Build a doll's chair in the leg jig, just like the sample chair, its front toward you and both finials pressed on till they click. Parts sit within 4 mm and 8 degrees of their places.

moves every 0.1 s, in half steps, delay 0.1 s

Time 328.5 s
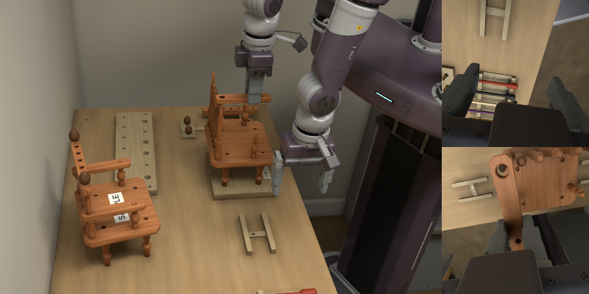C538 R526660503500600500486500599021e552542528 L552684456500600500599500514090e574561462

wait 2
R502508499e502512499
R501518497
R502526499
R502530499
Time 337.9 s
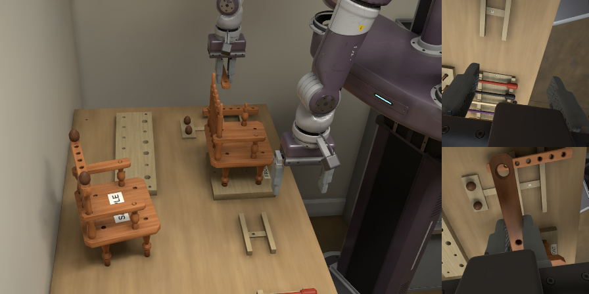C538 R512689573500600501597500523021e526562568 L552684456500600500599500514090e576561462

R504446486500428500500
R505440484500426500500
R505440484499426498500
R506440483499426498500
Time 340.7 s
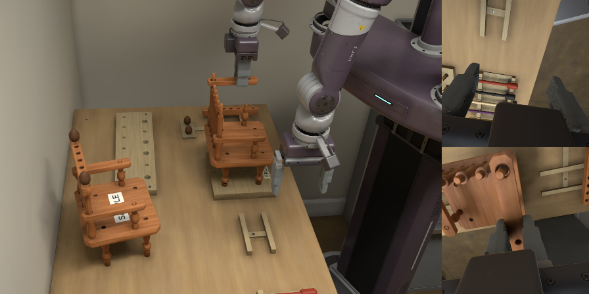C538 R521669537500600500486500599021e544546543 L552684456500600500599500514090e576561462

hold
R502498499
hold
R502502499
R503514501
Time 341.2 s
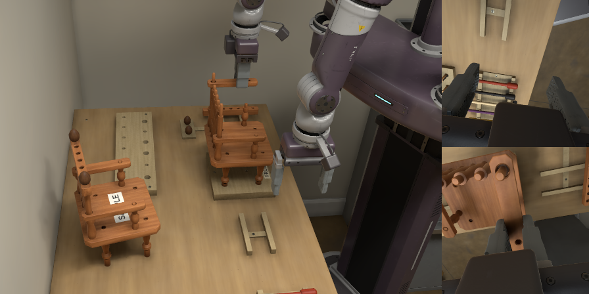C538 R521670537500600500486500599021e543546543 L552684456500600500599500514090e576561462

R503528501
R503538501
R502542499
R502540499
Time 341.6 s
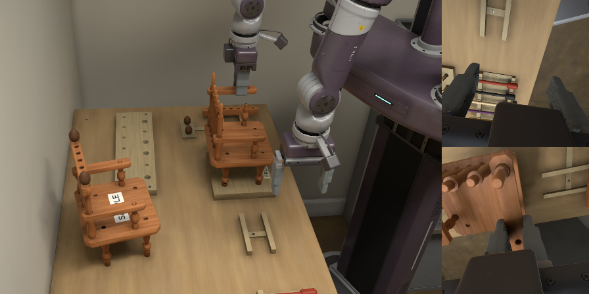C538 R521677537500600500486500599021e538550541 L552684456500600500599500514090e576561462

R502534499
R503526501e489526497 Le498500501
R503520501e497520499 Le496500500
R503516501
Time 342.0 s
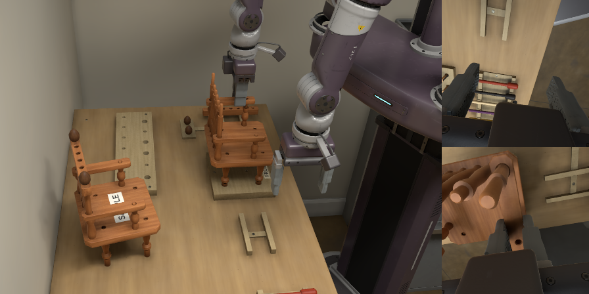C538 R521684537500600500486500599021e533557540 L552685456500600500599500514090e576561462

R503512501
R502508499
hold
hold
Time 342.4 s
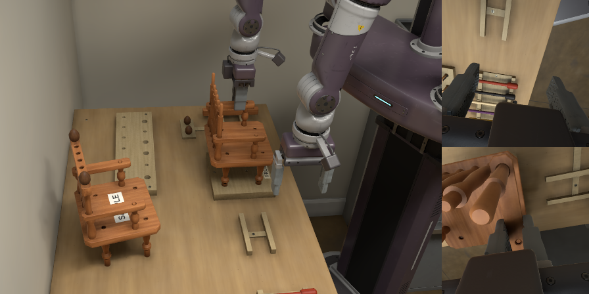C538 R521687537500600500486500599021e532560539 L552684456500600500599500514090e575561462

hold
R503498501500500500515
hold
hold
hold
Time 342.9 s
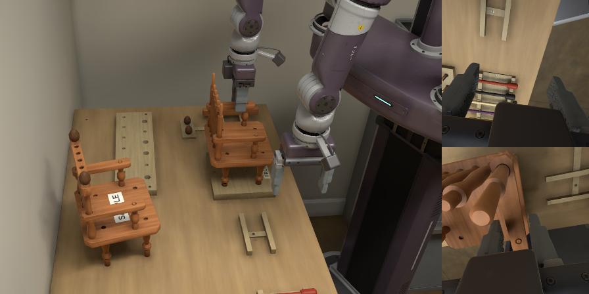C538 R521687537500600500486500599036e532560539 L552684456500600500599500514090e575561462

R503484501
R503462501
R498448513
R492448534500500500503
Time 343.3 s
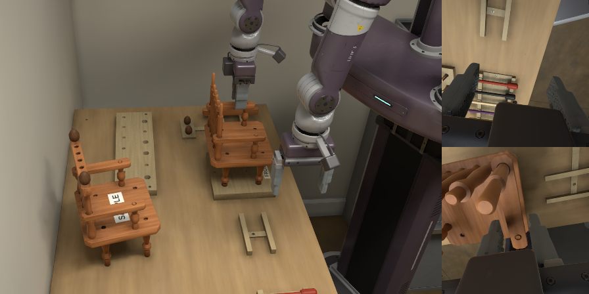C538 R521683537500600500486500599036e534557540 L552685456500600500599500514090e575561462

R481464565
R473490595
R474524610
R487556612
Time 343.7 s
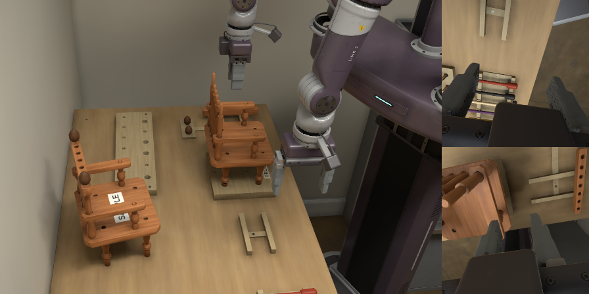C538 R517676549500600499486501599039e537552551 L552684456500600500599500514090e575561462

R502580606
R510590597
R514594591
R513592589
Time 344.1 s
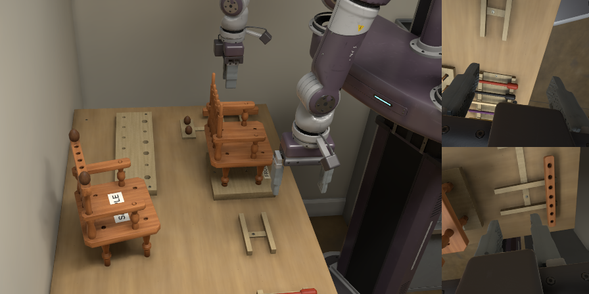C538 R516691571500600500486500599039e526564568 L552684456500600500599500514090e575561462

R509588578
R507582558
R503570535
R500552516
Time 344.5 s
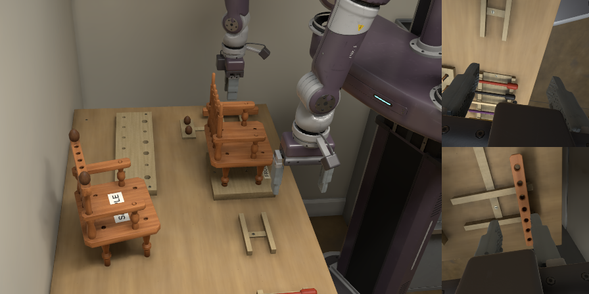C538 R519711587500600499486501599039e524583583 L552684456500600500599500514090e575561462

R500530504
R500512500
hold
hold
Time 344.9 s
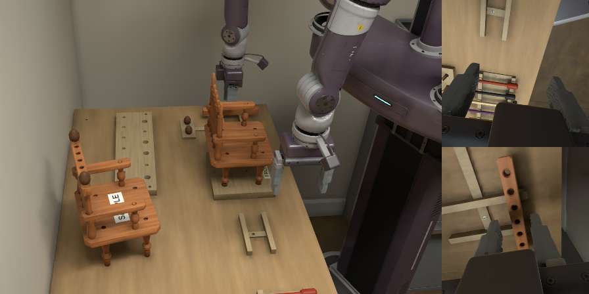C538 R519719589500600500486500599039e525591584 L552684456500600500599500514090e575561462

hold
R508516502
R514532504e491534516
R512538505e485540518
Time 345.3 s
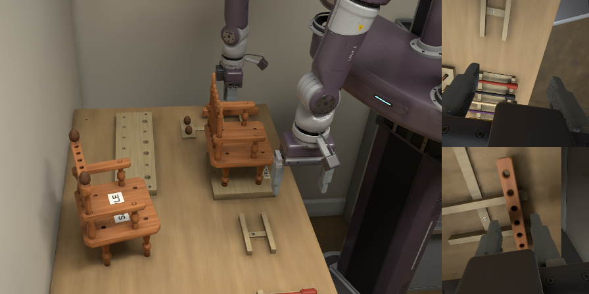C538 R519720589500600500486500599039e525593585 L552684456500600500599500514090e575561462

R506534503
R504524500
R503510498500498500461
hold
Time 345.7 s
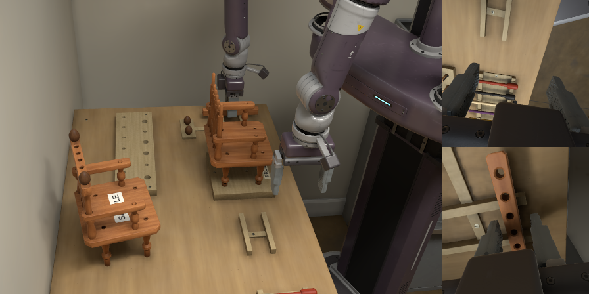C538 R520727590500600500486500599039e523600587 L552684456500600500599500514090e575561462

R502498499
hold
R502494499
R502476499
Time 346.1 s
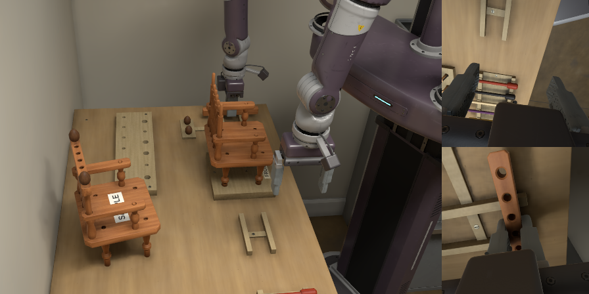C538 R520728589500600500485500599017e523600587 L552684456500600500599500514090e575561462

R501452497
R498428488500494500500e501432486 Le502500499
R493412474500486500500
R482406451500474500500
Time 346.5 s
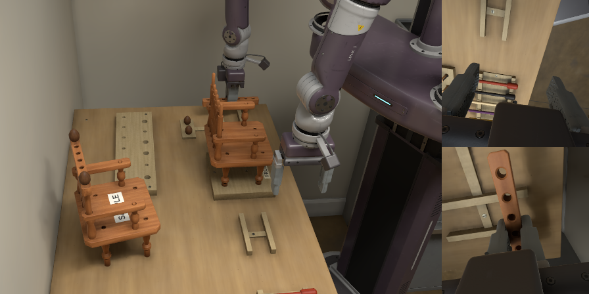C538 R520717588500600500482500598018e523591585 L552684456500600500599500514090e575561462

R474406432500462500500
R471404427499452498500
R476400436499446498500
R483390452499438498500
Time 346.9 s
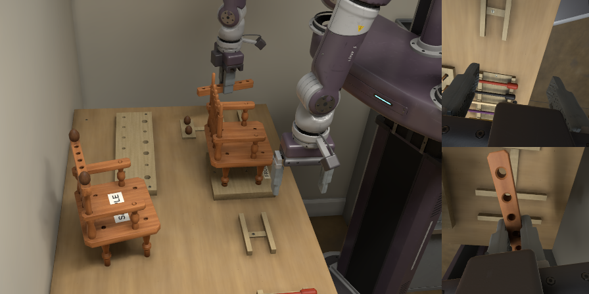C538 R513697575499600501455499589018e525573572 L552685456500600500599500514090e575561462

R491384466499432498500
R496380480499428498500
R499382487499426498500
R502396474499430498500
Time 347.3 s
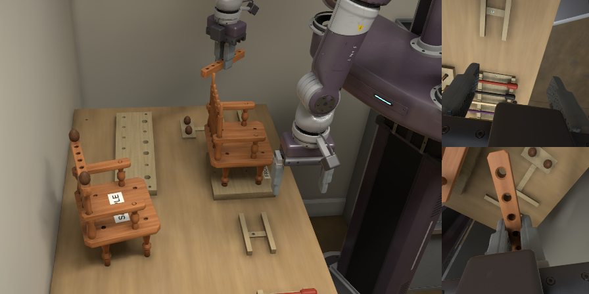C538 R511673569499600501418499558018e537553562 L552684456500600500599500514090e575561462

R498412451499432498500
R496442418499444498500
R494470394497456499500
R492488379497464499500
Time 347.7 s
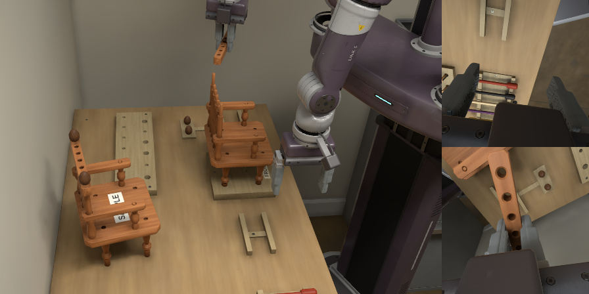C538 R510657556500600501402499518018e550542555 L552684456500600500599500514090e575561462

R491496377497470499500
R493500380497474499500
R494500389496476500500
R495502409496480500500
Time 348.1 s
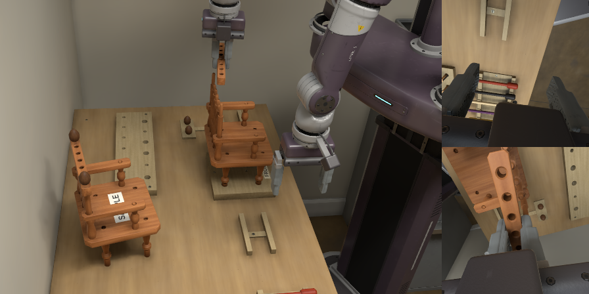C538 R508657531500600502400500496018e548543545 L552685456500600500599500514090e575561462

R498504430497484499500
R498512455497490499500
R500518475498494501500
R501512490
